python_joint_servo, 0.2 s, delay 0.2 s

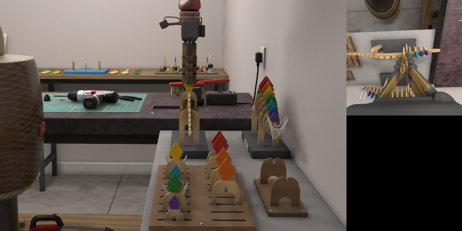R joints -26 30 26 81 0 42 28, 602 285 192, 0 0 -100, 3 100 0, 5. Torso joints 414. Camera 527 -1311 382, 2 98 -19, 100 -2 0
arm.servo_j([-0.462, 0.531, 0.447, 1.421, -0.002, 0.737, 0.493])
arm.gripper.move(0.005)
torso.move(0.414)

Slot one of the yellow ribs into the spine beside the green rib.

arm.servo_j([-0.463, 0.539, 0.452, 1.419, -0.002, 0.727, 0.493])
arm.gripper.move(0.000)
